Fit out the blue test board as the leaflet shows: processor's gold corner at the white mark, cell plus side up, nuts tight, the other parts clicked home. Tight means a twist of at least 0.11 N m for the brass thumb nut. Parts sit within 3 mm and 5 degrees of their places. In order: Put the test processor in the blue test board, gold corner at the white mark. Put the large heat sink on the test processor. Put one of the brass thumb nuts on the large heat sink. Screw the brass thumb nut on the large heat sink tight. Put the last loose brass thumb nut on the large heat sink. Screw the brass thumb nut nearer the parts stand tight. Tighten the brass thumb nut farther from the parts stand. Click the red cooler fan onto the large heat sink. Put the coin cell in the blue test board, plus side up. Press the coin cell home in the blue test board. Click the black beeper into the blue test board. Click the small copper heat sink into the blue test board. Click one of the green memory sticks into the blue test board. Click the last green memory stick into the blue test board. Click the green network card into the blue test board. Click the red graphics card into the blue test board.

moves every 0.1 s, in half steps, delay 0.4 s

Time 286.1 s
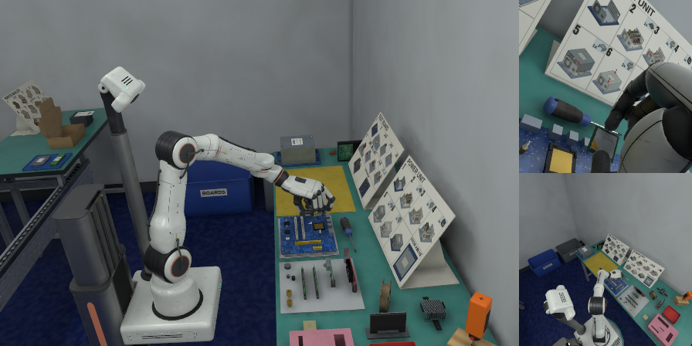C527 R535741625523597491595475479017t524539654i524592656m509563592r486560581l469558574e427637566

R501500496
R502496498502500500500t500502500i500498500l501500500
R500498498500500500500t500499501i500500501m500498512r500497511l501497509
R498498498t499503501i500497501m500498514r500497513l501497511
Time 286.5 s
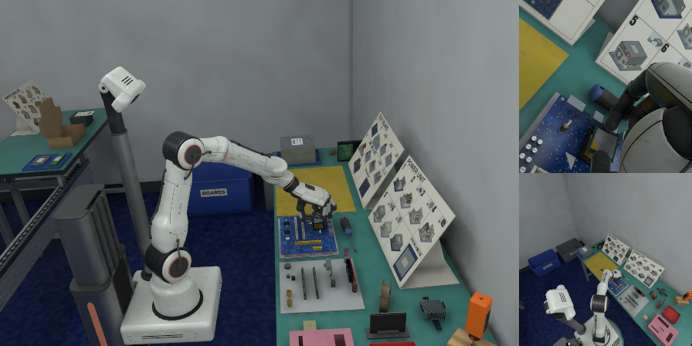C527 R535752631508600499600492499017t524539654i524592656m509563592r486560581l469558574e431638567

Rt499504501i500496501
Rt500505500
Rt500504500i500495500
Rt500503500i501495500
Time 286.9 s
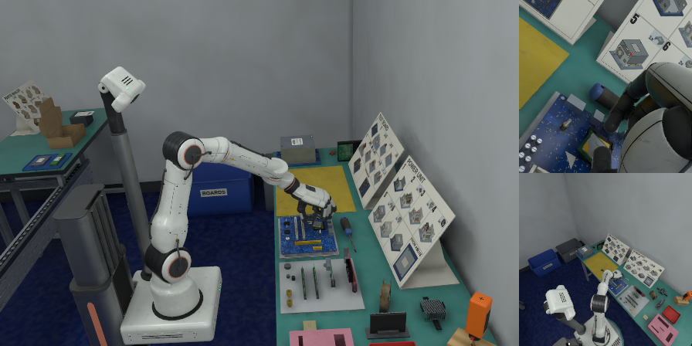C527 R535753631508600500600492499011t525543654i525588656m509562595r486559584l469557576e431638567

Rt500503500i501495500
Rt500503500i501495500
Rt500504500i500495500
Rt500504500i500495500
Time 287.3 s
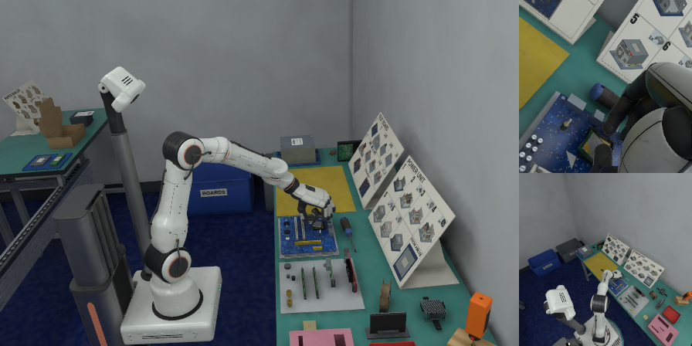C527 R535753631508600500600492499004t524548654i525584657m509561605r486557594l470555585e431638567

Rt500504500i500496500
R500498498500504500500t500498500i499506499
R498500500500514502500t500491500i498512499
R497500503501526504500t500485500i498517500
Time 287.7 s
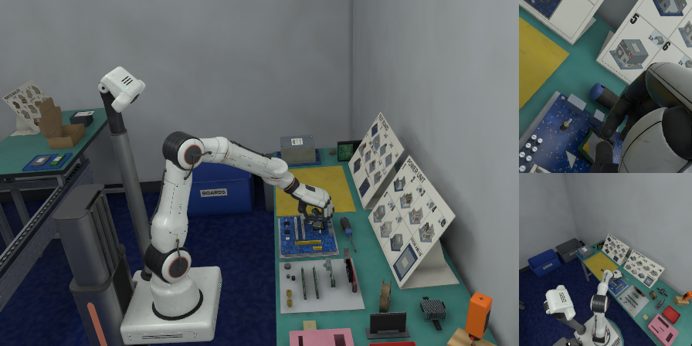C527 R535753631508600500600492498000t524552655i526578657m509561605r486557594l470555585e431638567

R495502505501530506500t499483500i498517500
R495504505501528506500i498512500
R496506501501518504500i499506500
R500508498t500498500
